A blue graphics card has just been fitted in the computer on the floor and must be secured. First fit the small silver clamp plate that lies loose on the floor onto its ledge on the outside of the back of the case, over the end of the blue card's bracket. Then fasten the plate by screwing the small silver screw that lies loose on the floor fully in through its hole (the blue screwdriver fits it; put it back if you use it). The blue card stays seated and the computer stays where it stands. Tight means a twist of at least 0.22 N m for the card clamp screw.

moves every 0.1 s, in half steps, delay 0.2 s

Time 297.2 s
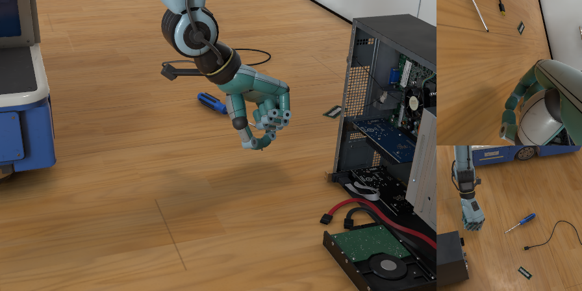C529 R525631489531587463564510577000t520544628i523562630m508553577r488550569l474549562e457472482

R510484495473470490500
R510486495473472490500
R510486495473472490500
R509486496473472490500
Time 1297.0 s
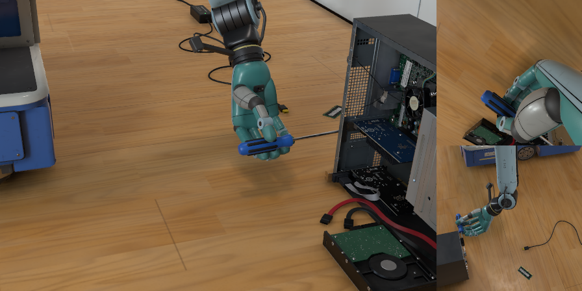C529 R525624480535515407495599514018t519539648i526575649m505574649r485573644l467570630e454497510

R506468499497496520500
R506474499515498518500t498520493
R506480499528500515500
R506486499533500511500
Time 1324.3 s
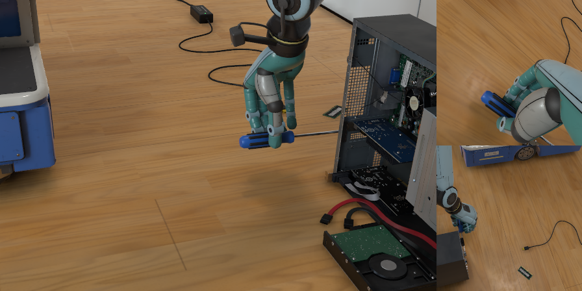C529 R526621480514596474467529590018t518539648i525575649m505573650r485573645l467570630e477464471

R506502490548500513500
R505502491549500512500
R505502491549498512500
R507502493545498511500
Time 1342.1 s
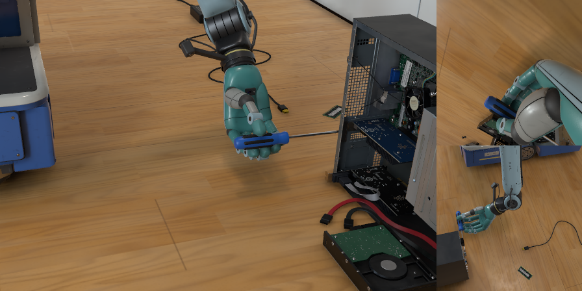C529 R521623480531504405498600504020t518537647i525575649m505575649r485572645l467573630e453498513

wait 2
R503500499500498504500
R506500499
R506500499500498504500
hold
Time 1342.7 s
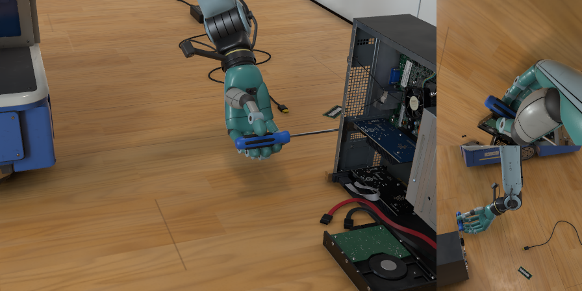C529 R521622480532504405498600504020t519537647i525575649m505575649r485572645l467573630e453498513

hold
hold
Rt501525492i499485495
hold
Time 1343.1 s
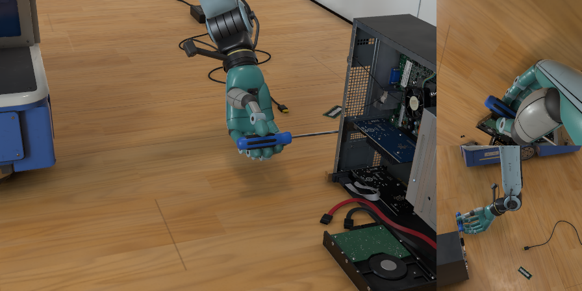C529 R522623480532505405497600504020t519537647i525575649m505575649r485572645l467573630e454498513

hold
R499500502
hold
hold
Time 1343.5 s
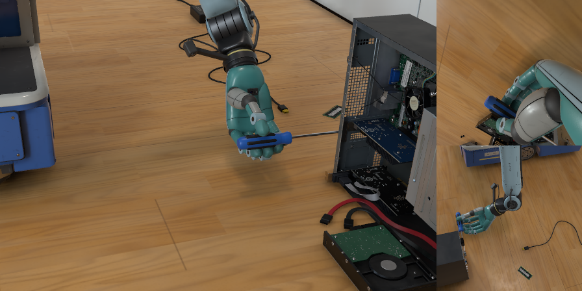C529 R522623480532505405497600504020t518537648i525575649m505575649r485572645l467573630e454498513

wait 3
R504498500
R508498502
hold
hold
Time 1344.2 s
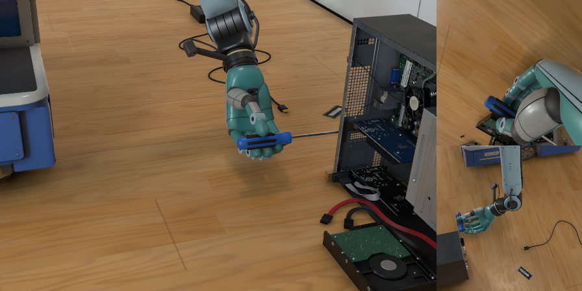C529 R522622481532505405497600504020t518537648i525575649m505575649r485572645l467573630e454499513

hold
hold
hold
R503500502
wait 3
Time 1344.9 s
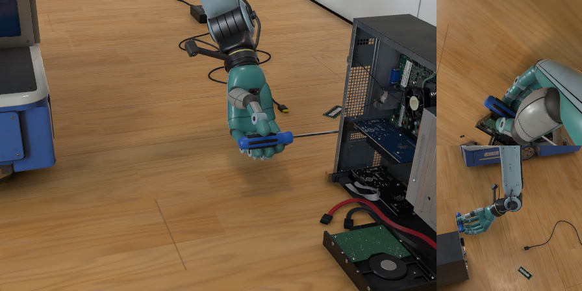C529 R522623481532505405496600504020t519537648i525575649m505575649r485572645l467573630e453499513

hold
hold
hold
hold
hold
R504498500t500525491i499484495
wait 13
R505496503512500503500t499525490
R506492501524500507500
R506492501524500507500
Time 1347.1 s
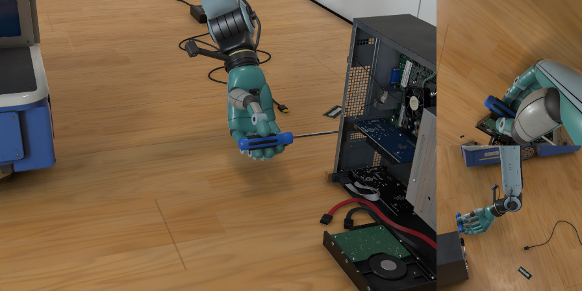C529 R522623481532505405496600504020t519537648i525575649m505575649r485572645l467573630e454499513

hold
hold
R506496501504500500500
hold
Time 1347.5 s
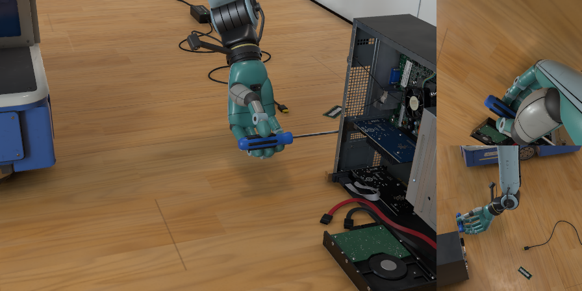C529 R523623481532516406493599514020t519537647i525575649m505575649r485572645l467573630e457491512

hold
hold
R506496501506500501500
R504494500511500502500t498525491
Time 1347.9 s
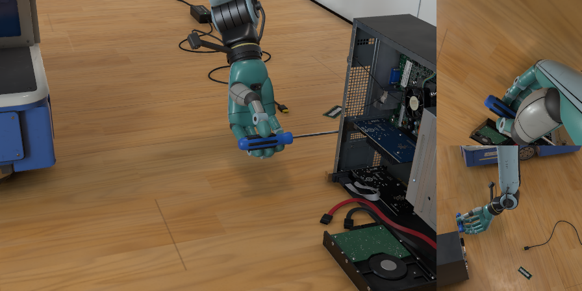C529 R523623481532517407493599515020t519537647i525575649m505575649r485572645l467573630e458490511

R504494500511500502500
hold
hold
hold
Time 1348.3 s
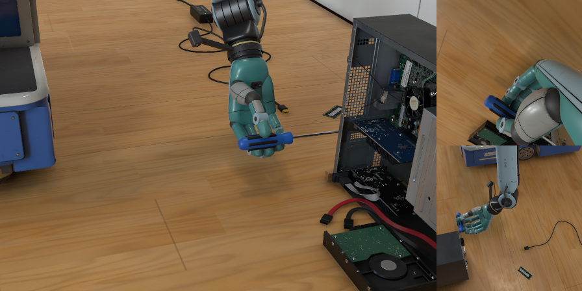C529 R523622480531521407491598519020t519537647i525575649m505575649r485572645l467573630e459487511

R505498503
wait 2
R505496503506500501500
R504494500511500502500e505480491
R504494500511500502500
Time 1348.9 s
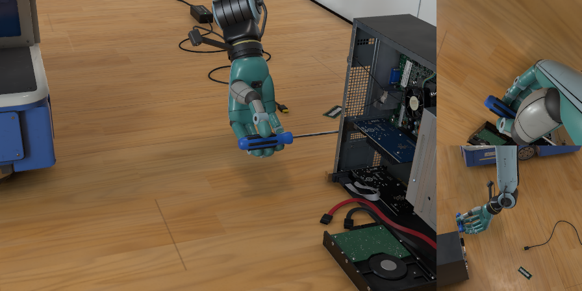C529 R523623481531522408491598520020t518537647i525575649m505575649r485572645l467573630e459487511

hold
hold
hold
hold
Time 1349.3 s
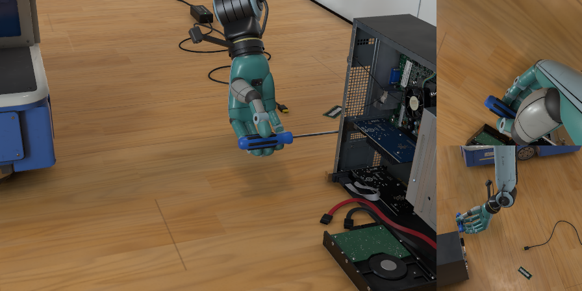C529 R522622481531526409490596524020t518537647i525575649m505575649r485572645l467573630e460484509

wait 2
R506496501514500504500
R506494499524500507500
R507492500525500509500
hold
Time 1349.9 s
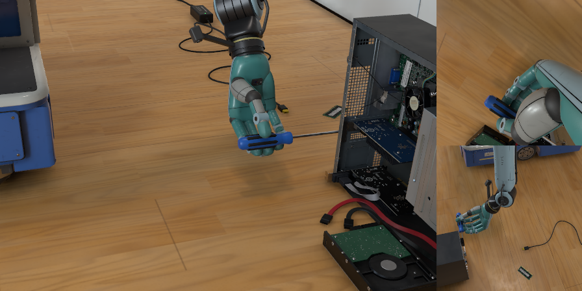C529 R523622481530531410489595529020t518537647i525575649m505575649r485572645l467573630e461482508

Rt498524492i499483494
hold
hold
hold
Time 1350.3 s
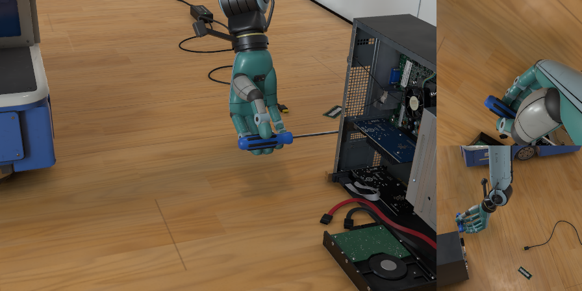C529 R523622481529538412486592536020t518537648i525575649m505575649r485572645l467573630e463477506

hold
R504494500512500503500
R506492499525500506500
R506492499525500506500
hold
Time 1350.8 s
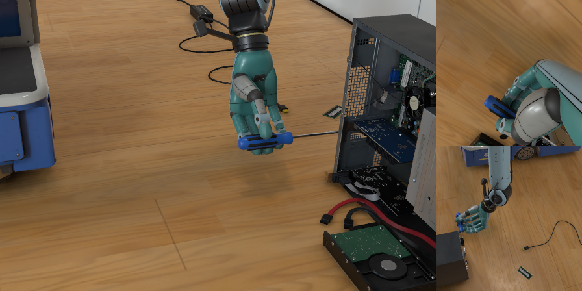C529 R522622481529541413485591538020t518537648i525574649m505575649r485571645l467573630e464475505

hold
R506496501
hold
hold
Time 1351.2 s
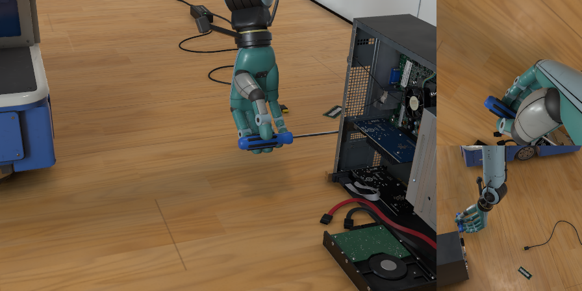C529 R523622480528549417483587546020t518537648i525574649m505575649r485572645l467573630e466471503

hold
R504496500514498504500
R506494499526498507500
R506492499526500507500
hold
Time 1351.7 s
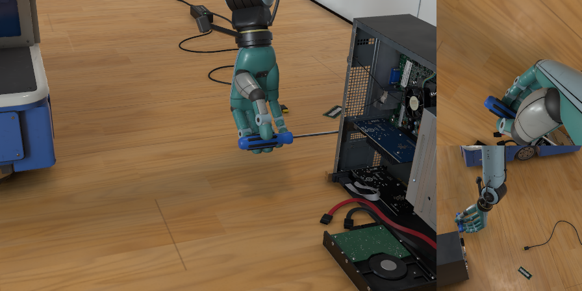C529 R522622481528551419482586548020t518537648i525574649m505575649r485571645l467573630e468469501

hold
hold
hold
R506498501
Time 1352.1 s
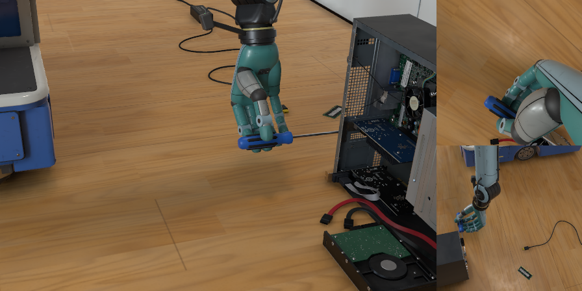C529 R523622481526559424480580556020t518537648i525574649m505575649r485571645l467573630e470466499

hold
hold
hold
R506494499512500503500
R507492497524500507500
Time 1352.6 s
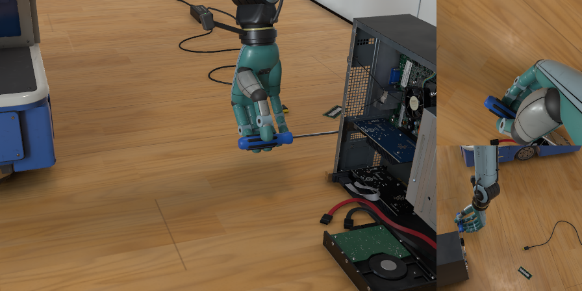C529 R523622481526560424480580556020t518537648i525574649m505575649r485571645l467573630e470466498

R507492497524500507500
hold
hold
hold
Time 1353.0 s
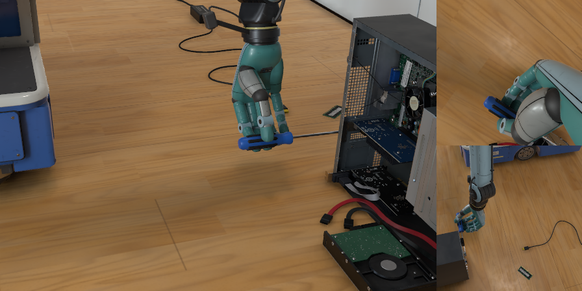C529 R523622480524567430478574563020t517537648i525574649m505575649r485571645l467573630e474463495

hold
hold
hold
R506496499514498504500
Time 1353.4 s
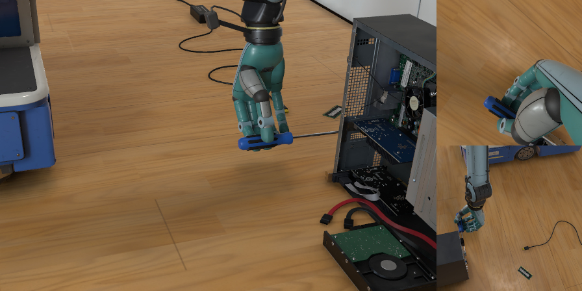C529 R523622480523569431477573565020t517537648i525574649m505575649r485571645l467573630e474462494

R507494497528500508500
R507490493540500511500
R507490493545500511500
R509492494535500508500
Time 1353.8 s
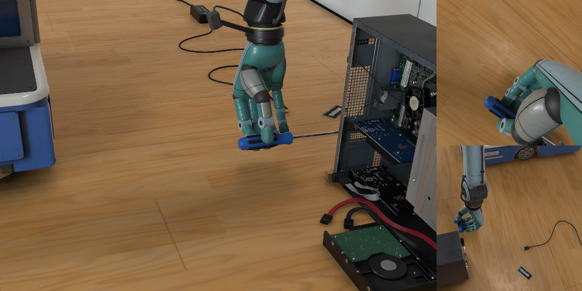C529 R523622480521576438475565572020t517537648i525574649m505575649r485571645l467573630e477460490

hold
R507498500511500502500
hold
hold
